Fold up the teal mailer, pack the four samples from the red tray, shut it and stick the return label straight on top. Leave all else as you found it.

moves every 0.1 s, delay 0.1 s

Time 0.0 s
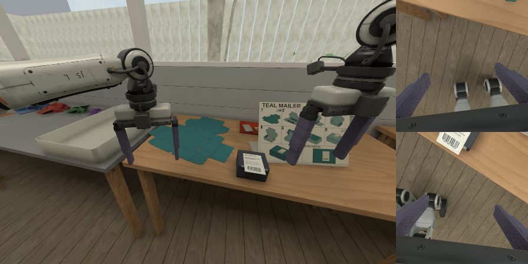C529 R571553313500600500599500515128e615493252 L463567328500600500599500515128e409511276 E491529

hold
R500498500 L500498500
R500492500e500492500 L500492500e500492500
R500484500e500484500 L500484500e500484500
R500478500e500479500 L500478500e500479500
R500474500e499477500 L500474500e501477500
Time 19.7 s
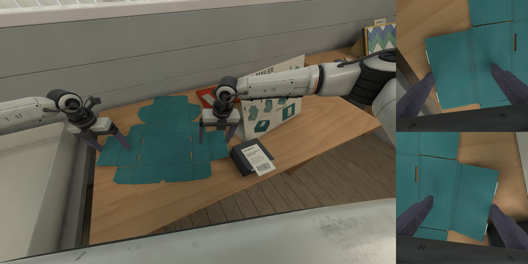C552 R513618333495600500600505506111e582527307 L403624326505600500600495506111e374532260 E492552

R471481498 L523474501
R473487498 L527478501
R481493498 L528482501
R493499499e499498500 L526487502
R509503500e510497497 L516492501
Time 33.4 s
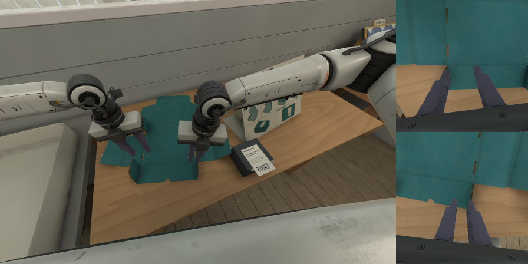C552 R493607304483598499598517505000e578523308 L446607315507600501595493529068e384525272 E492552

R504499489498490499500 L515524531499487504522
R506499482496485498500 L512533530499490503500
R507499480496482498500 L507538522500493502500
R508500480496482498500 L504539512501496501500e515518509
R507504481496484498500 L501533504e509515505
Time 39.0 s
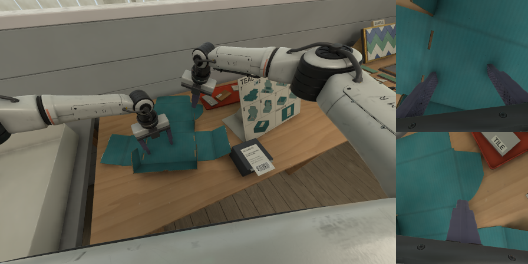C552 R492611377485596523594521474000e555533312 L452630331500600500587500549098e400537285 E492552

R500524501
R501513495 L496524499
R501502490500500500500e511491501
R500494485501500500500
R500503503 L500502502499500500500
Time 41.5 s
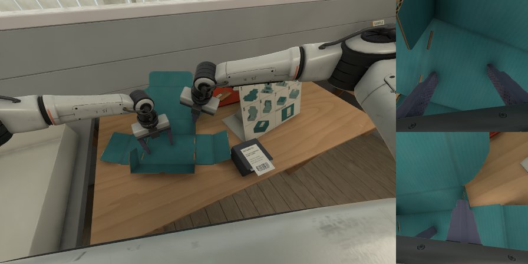C552 R492607352486594532594523474000e571522311 L453630331500600500589500546098e400537285 E492552

R506531483
R507530492498500497500
R507526501
L494516495497500503500
R506517507
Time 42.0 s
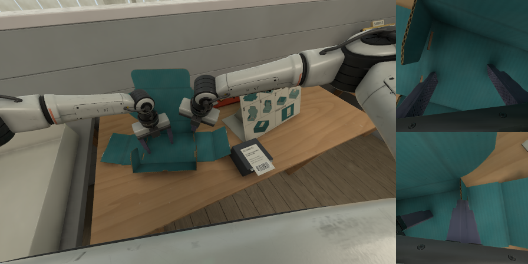C552 R492611344486594530594522475000e571524311 L453630332499600501587500549098e400537286 E492552

L494516493497502503460
R506516502 L495515493497502503460
R506516497 L495513493497502502460
R505515497 L496502493
R504512500 L497488494498501501460
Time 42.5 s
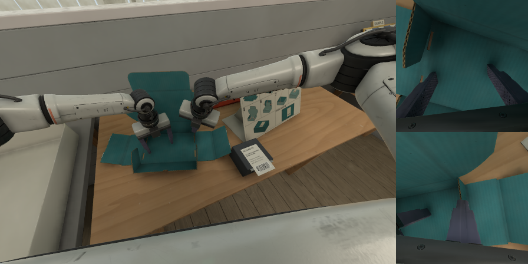C552 R493613341487594531595521475000e572524310 L452630330499600500587501549064e400536284 E492552

R502508500 L498476496500495500472
L498472494500488499500
L495476491500484500500
L495479491500483500500
L494481490499482500500
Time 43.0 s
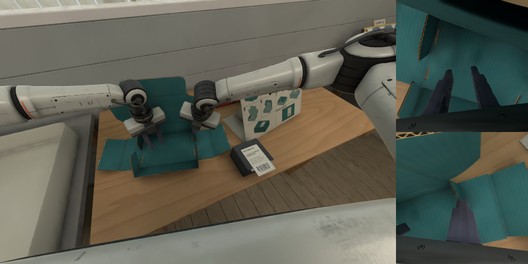C552 R494613341488594531594521475000e572524310 L451617326500600501574500567036e394529281 E492552

L494482490499482500500
L494482491499482500500
L494481491500482500500
L494482490500482500500
L493484490500482500500e491488491
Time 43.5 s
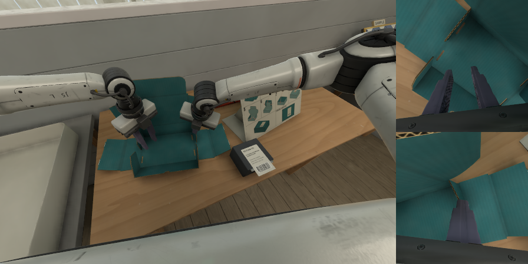C552 R494613341488594531594521475000e572524310 L447606320500600501547500588036e388524276 E492552

L491487490500482500500
L489490490500482500500
L486493489501482499500
L484497488503482499500
L482500489503483500500
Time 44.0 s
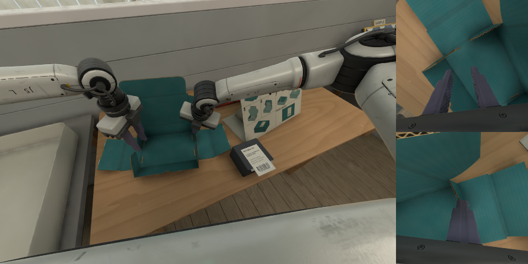C552 R494613341488594531594521475000e572524310 L441601315500600503517497598036e380521268 E492552

L482501490502484500500
L487506492502487500500
L492512496501492500500
L496515501500496500500
L498515506
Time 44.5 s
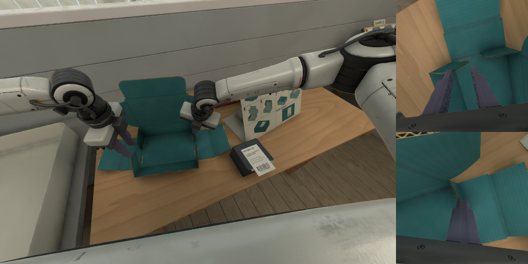C552 R494613341488594531594521475000e572524310 L434604311500600507494493600036e376523262 E492552

L500511513
L499508519
L499510522e510500512
L500512523e510501512
L500513522
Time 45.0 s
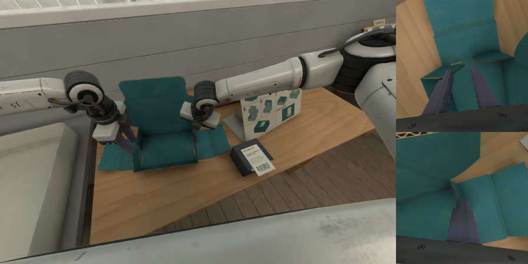C552 R494613341488594532594521475000e572524310 L434607319499600506493493600036e380523268 E492552

L501515521
L501516517
L500517511
L500513506
R502508499
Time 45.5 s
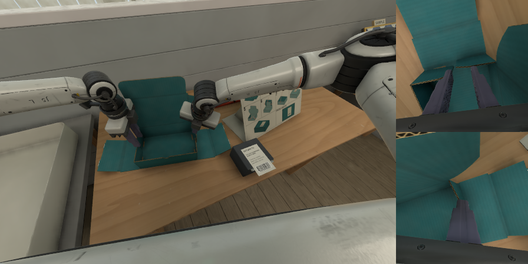C552 R494613342488594532594521475000e572524310 L434612329499600507493493600035e384526273 E492552

hold
hold
L499506500499499499500
L498503499499497499500
L495503499499494500500
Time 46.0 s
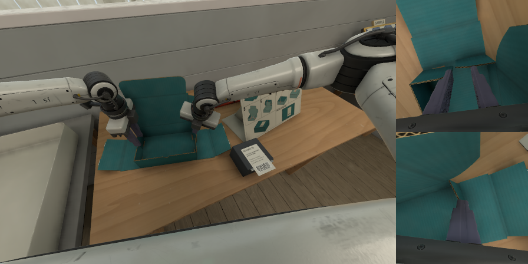C552 R494613341488594532594521475000e572524310 L434612328500600507491493599036e383526272 E492552

L493505498499493500500
L495507498499495500500
L496510498
L497511498
hold
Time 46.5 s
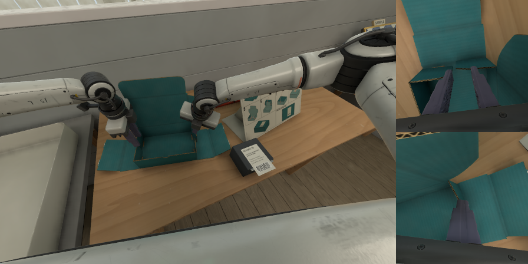C552 R493613342487594532594521475000e572524310 L433613328499600508485492599036e382526271 E492552

hold
R501506499498499499500 L496515497
R500504500498497499500 L496519496
R499498502498494499500 L496521496
R502493503498491498500 L496522495
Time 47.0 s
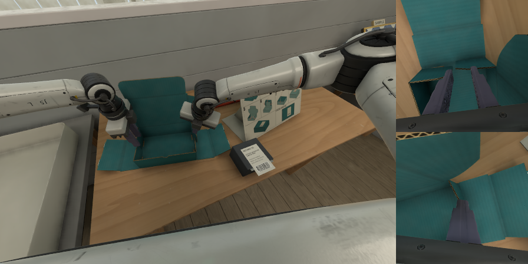C552 R494612342486595529596520481000e572524310 L433613329499600510485490598035e382527271 E492552

R516493503497493497500
R532499500495496496500 L496522495
R546502498494496494500
R553502498494496493500
R555502498493497493500
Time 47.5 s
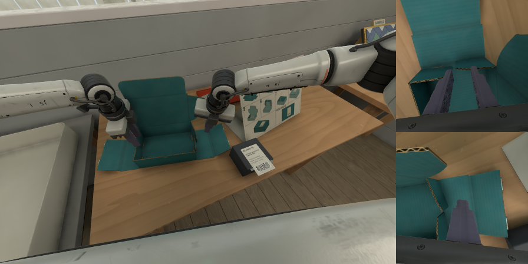C552 R516610340493598520599509488000e586521306 L432613329499599510485490598035e382526271 E492552

R554503498493497493500e528493486
R544505499495497494500e522496488
R532510499496498495500
R520521500497499496500
R511529502
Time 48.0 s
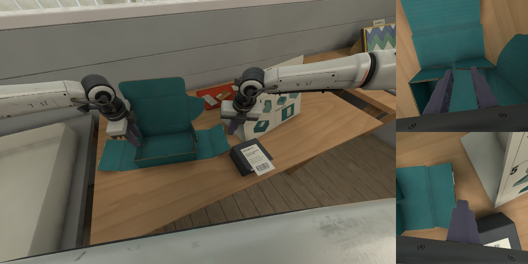C552 R534615339500599513600501492000e597522300 L432613329499599510485490598035e382527271 E492552

R505534503
R500533502500500500500
R491523500500499504500
R482509500500499509500
R475497500501498514500
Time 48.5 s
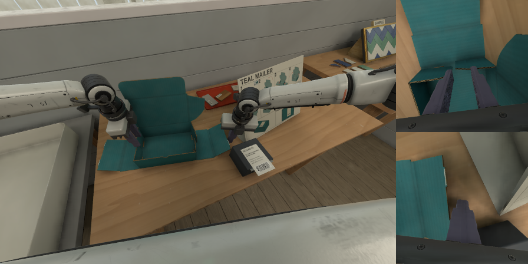C552 R532628339494599513600507493000e597529301 L432613329499599510485490598035e382527271 E492552

R471489499501498517500
R464487499501498519500e512502493
R462488500501498518500 L500522494496500499500
R465482501501498514500 L499522494
R468476501501498510500
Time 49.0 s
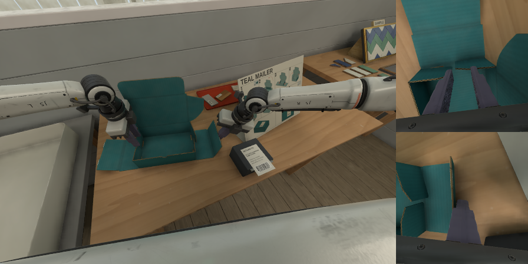C552 R516621338464592514593537497000e602531297 L432613329498599511484489598035e381527271 E492552

R467474501501495506500
R466477499500492503500
R464482498500487501500
R464486498500485500500
R465491497499488499500
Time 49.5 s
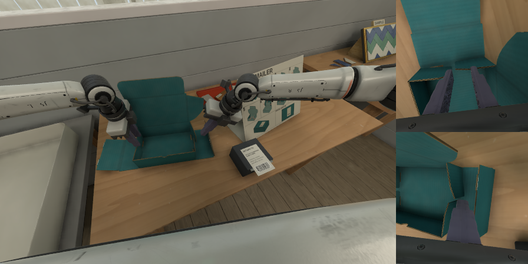C552 R498609336457590507590542514000e593529303 L432613329498599511484489598035e382527271 E492552

R465494496500493498500e469493514
R468498496500497499500
R472502497
R478514498
R483524499
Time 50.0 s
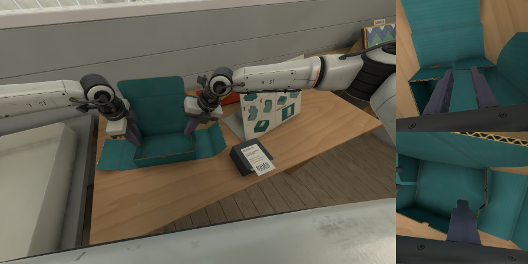C552 R482608333458591504589540520000e579528309 L432613329499599511484489598035e382526271 E492552

R491529500
R496527502
R499517502
hold
hold
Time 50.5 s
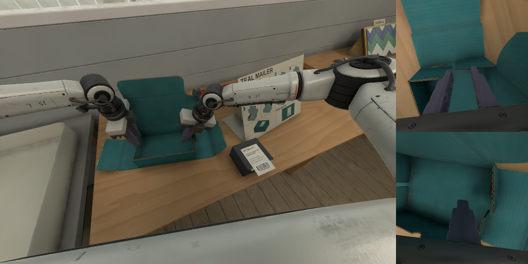C552 R480618333458591504589541520000e576534310 L432613329499599511484489598035e381526271 E492552

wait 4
R498501502
hold
hold
hold
R503487504502500498500
R508472506505501496500
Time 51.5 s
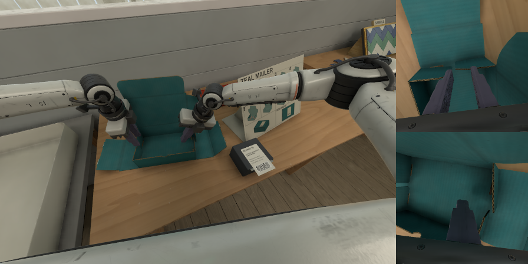C552 R481614334459591507590539521000e576532310 L432613329499599511484489598035e381526271 E492552

R512469509506501495500
R517476511506501494500
R526486516507502493500e511479495
R534497519508502492500
R530507516507502493500
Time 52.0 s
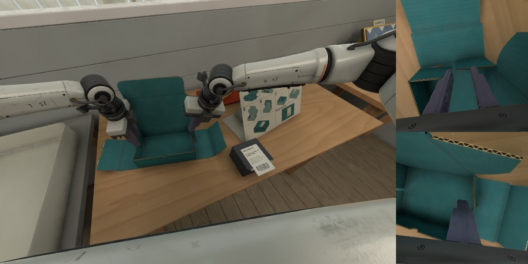C552 R493605340470593520594526522000e582521307 L432613329499599511484489598035e382527271 E492552

R521517513505502494500
R510528509503501497500
R503537506502500499500
R498533503
R493524501
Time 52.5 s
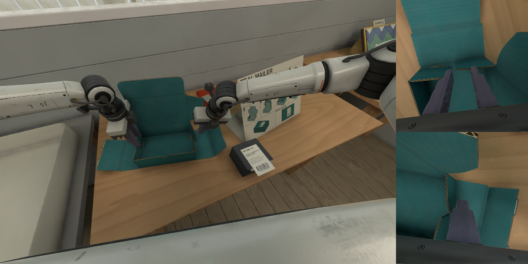C552 R499619343474593526595520522000e582527308 L432613329499599511484489598035e381527271 E492552

R483513500
R475506498
R471502497
R469501497
R468501499e472500505
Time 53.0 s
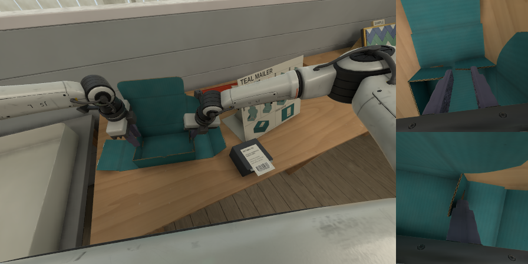C552 R485622341475593526595520522000e571530311 L432613329498599511484489598035e382527271 E492552

R471502502
R476501510
R481502517
R487501517
R493501512
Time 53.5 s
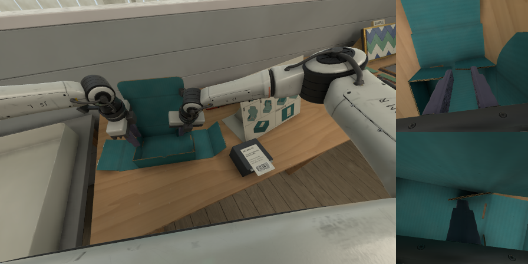C552 R475622347475593526595520522000e559532312 L432613329498599511484489598035e382527271 E492552

R497502507
R499502503
R501502499
R504501495
R511498489
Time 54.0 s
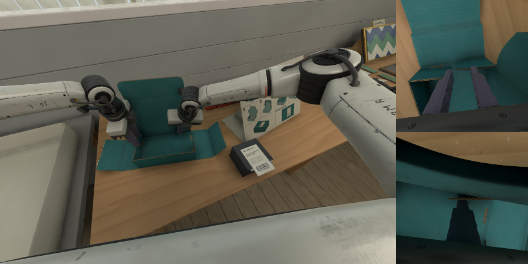C552 R475622346474593526595520522000e560531312 L432613329499599511484489598035e382527271 E492552

R517493485
R517484486498500498500
R514475491496501496500
R510470495494502494500
R511473496492502493500
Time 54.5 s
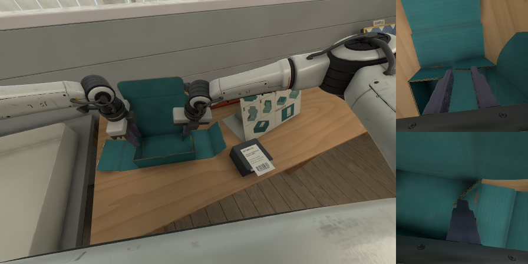C552 R484611339479595523597516520000e567523311 L432613329498599511484489598035e382527271 E492552

R520483497492504494500
R531494498493507494500
R535501498494507494500
R532504499495506495500e515495496
R519504501497504497500
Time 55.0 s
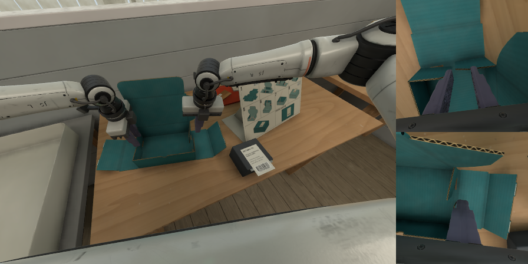C552 R500606337491599513599508508000e574519309 L432613329498599511484489598035e381527271 E492552

hold
R499502501
hold
R500503502
R509511502499502500500
R520521503499503500500
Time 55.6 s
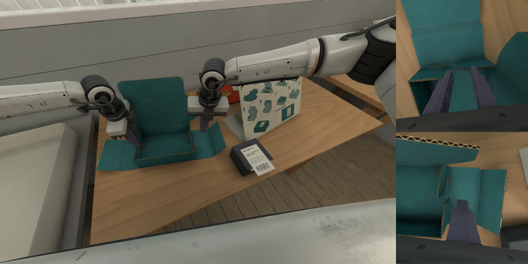C552 R503608337492599512600507506000e577519309 L432613329499599511484489598035e382527271 E492552

R528528504500504500500
R531531504500505500500
R528529504500505499500
R522526505500505499500
R514524504500504499500
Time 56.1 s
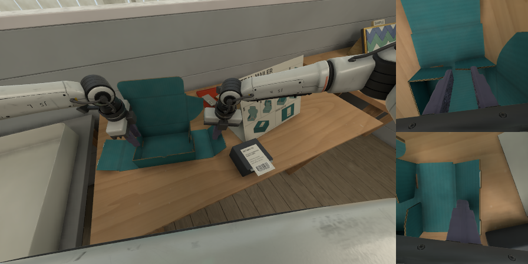C552 R518623339494599513600507497000e586526306 L432613329498599511484489598035e382527271 E492552

R510522503499504499500
R505518503499503499500
R503515502500502498500
R502509502
R502505502
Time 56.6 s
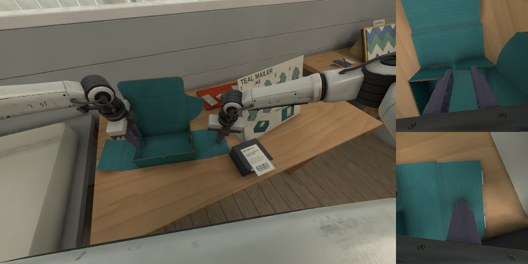C552 R521630339496599513600505493000e586530306 L432613329499599511484489598035e382527271 E492552

R507504501499500499500
R513503501499501498500
R522502502499501496500
R528501502499500496500e512492494
R528500504499500497500e516492492
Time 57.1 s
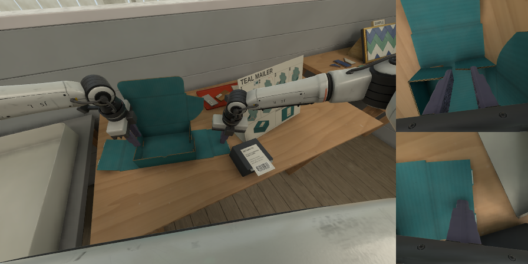C552 R529629339499599512600502492000e590528304 L432613329499599511484489598035e381527271 E492552

R523499505
R513500504500500498500
R504501502
hold
hold
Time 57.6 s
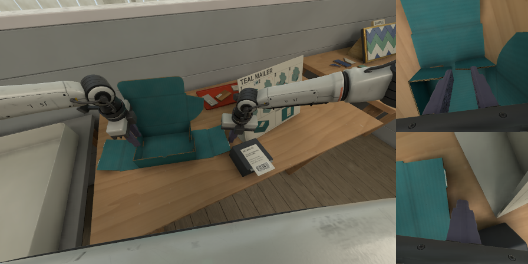C552 R536629340501599512600500492000e594527302 L432613329499599511484489598035e382527271 E492552

hold
R488496500500499507500 L497523493
R477490499501498515500 L497524493
R473487498501497518500
R467487497501497519500
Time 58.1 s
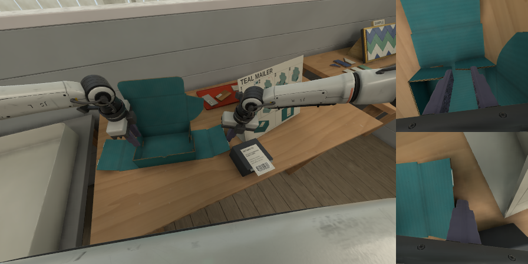C552 R530625340484598514598517494000e600528299 L431613329498599511484489598035e381527271 E492552

R462492497501497520500
R462497496501497519500
R468488498501498516500
R470479499501499512500
R468477501500496507500
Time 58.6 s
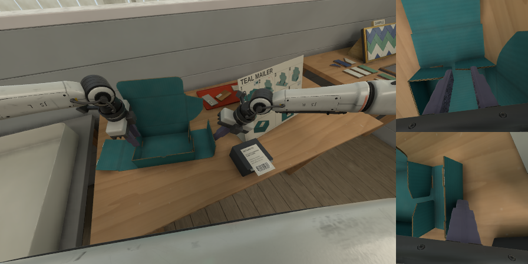C552 R512617337454588515589546499000e605532295 L431613329497599511484489598035e382527271 E492552

R466479503500492504500e484494513
R465483503500488500500e474491517
R465489501500486496500
R466494499500488493500
R467497499501493493500
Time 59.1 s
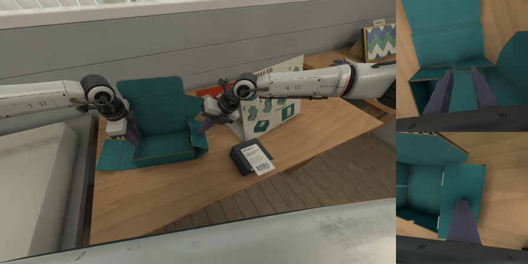C552 R494608336454589505588544517000e591528304 L431613329497599511483489598035e382526271 E492552

R468500498501497495500 L501524493
R471503499
R477513500
R482523500
R488529500
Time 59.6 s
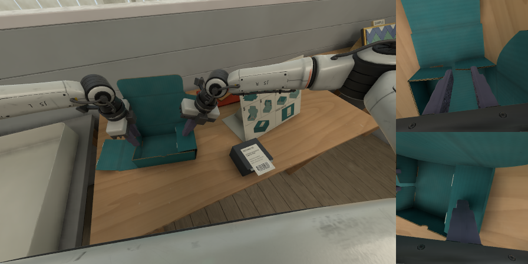C552 R480611334458591505589540520000e576528310 L432613329498599511483488598035e382527271 E492552

R493529500
R497520501
hold
hold
hold
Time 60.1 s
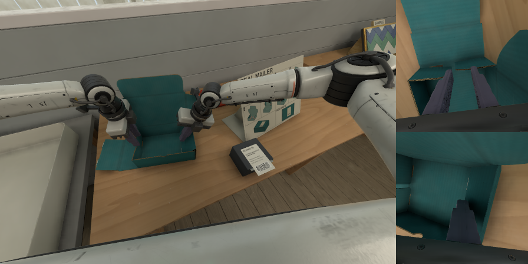C552 R478618334458591505589540520000e574532310 L432613329498599512483488598035e382526271 E492552

R508502505500501495500 L501525493494501499509
R515500508501501490500 L502525493
R517502509502501486500e484483503
R515506508502502483500
R513508506502503482500
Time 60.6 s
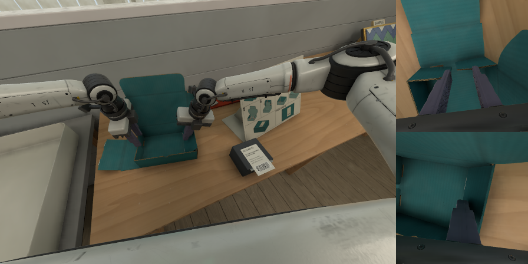C552 R483618336474596508595524520000e567527311 L433613330499599511483489598041e382527272 E492552

R511508506503503482500
R511507506503502483500
R511507506502502485500
R510506505502502490500
R507504505501501495500
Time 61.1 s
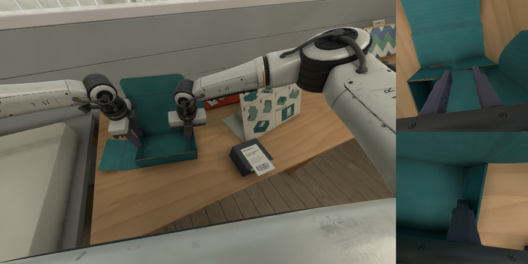C552 R486621336498599512599500517000e554524312 L434613330499599511483489598041e382527272 E492552

hold
R505502504
hold
R508503504500500497500
R511504504
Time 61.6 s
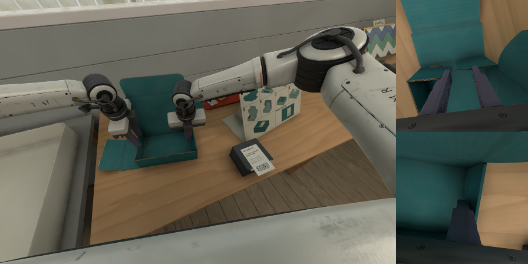C552 R487621336499599513599499517000e553524312 L433613330499599511483489598041e382527272 E492552

R510506504500500497500
R509508504
R509512503
R510516503
R510518502
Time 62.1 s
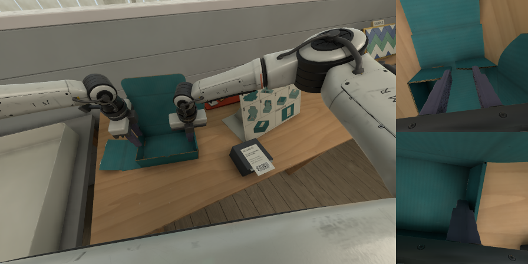C552 R489624337501599513598497517000e554525312 L433613330499599511484489598042e382527272 E492552

R507515502
R504510502
R504506502
hold
hold
R501509502497500495500
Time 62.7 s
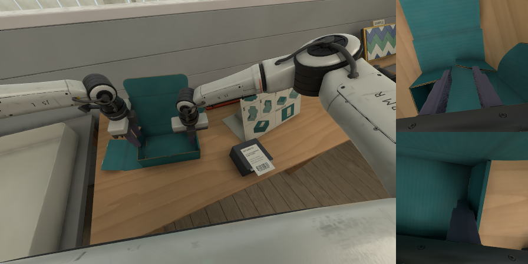C552 R490626336501599513598497517000e554526312 L433613329499599510484490598042e382527272 E492552

R498513501495500492500
R499517500497501494500
R501519500
R502518500
R503521500 L498526493
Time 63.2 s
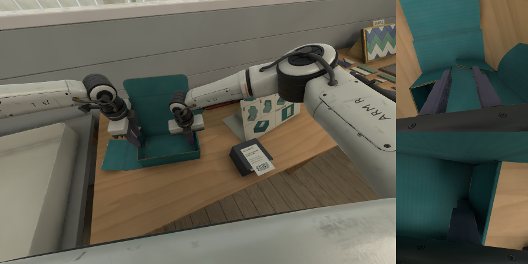C552 R489630336509599510598490517000e547530312 L433613330498599511484489598042e382527273 E492552

R503522500 L502525494
L507525495
L511524496
L513524496
hold
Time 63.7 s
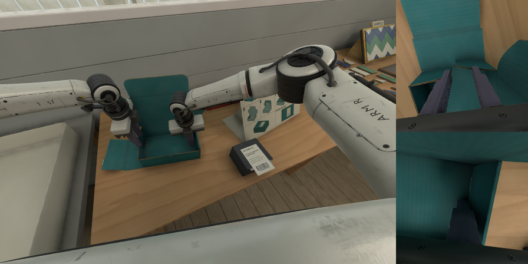C551 R489630337509599510598490517000e547531312 L436613331498599510483489598041e385527275 E492552

L502525495
R503522500499500499500
L499524494
hold
R499503503
